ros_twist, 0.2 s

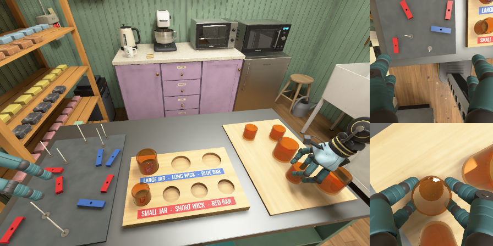R 475 -412 59, 15 34 -93, 91 -41 0, 35, tips 19 -25 130, 19 26 130, -19 27 131, -19 -27 131. L 322 319 266, 21 0 -98, 0 -100 0, 112, tips 19 66 131, 19 -66 131, -19 -66 131, -19 66 131. Base. Camera 138 -4 548, 78 -3 -62, -4 -100 0

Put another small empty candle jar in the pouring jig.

right_twist: {linear: {x: -0.017, y: 0.141, z: 0.058}, angular: {x: 0.00, y: 0.00, z: 0.00}}
right_gripper: {position: 0.021}
right_thumb: {thumb_x: 0.000, thumb_y: -0.016, thumb_z: 0.007}
right_index: {index_x: 0.000, index_y: 0.025, index_z: 0.015}
right_middle: {middle_x: 0.000, middle_y: 0.020, middle_z: 0.013}
right_ring: {ring_x: 0.000, ring_y: -0.020, ring_z: 0.012}
left_twist: {linear: {x: 0.000, y: 0.000, z: 0.000}, angular: {x: 0.00, y: 0.00, z: 0.00}}
left_gripper: {position: 0.112}
left_thumb: {thumb_x: 0.000, thumb_y: 0.000, thumb_z: 0.000}
left_index: {index_x: 0.000, index_y: 0.000, index_z: 0.000}
left_middle: {middle_x: 0.000, middle_y: 0.000, middle_z: 0.000}
left_ring: {ring_x: 0.000, ring_y: 0.000, ring_z: 0.000}
cmd_vel: {linear: {x: 0.000, y: 0.000}, angular: {z: 0.00}}
